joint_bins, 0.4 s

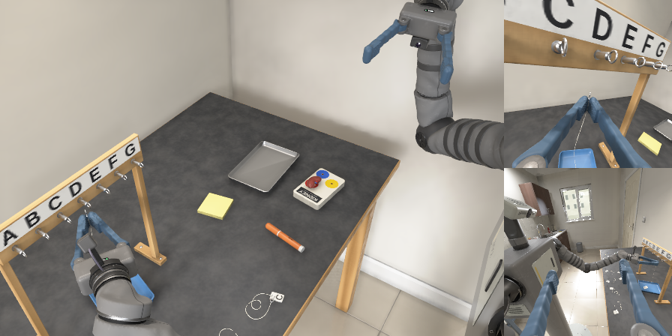R joints 44 36 21 120 -90 121 -54, 332 -228 530, -4 98 -18, 100 5 5, 124. L joints 34 11 -4 81 -130 46 -56, 792 171 247, 85 -53 -6, -53 -85 0, 0. Camera 199 548 914, 38 -66 -65, -87 -50 0

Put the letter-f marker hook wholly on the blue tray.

128 128 128 128 128 128 128 255 127 133 114 123 87 149 156 1
